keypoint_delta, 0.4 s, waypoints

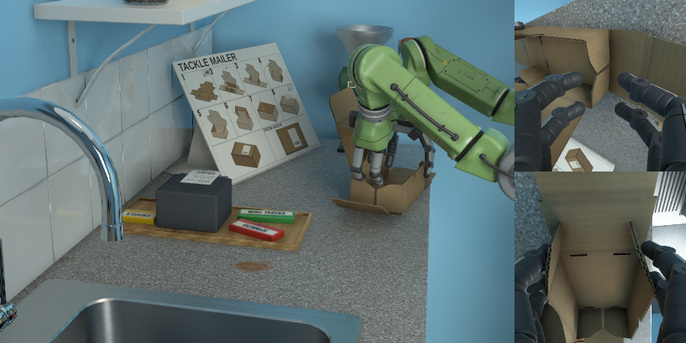R 332 488 1593, -14 95 -26, 89 0 -46, 90, tips 19 -55 150, 18 50 151, -18 61 149, -18 -62 149. L 237 430 1390, 13 87 48, -44 48 -75, 34, tips 19 25 146, 18 -25 146, -18 -25 147, -18 25 147. Base. Camera 532, 0 30 95, 100 -1 0

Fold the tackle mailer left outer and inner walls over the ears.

R498503498505500499497499503t500499500i500501500m500501500r500499500 L526510548485508474491515486t500502500i500498500m500498500r500502500 B500500500
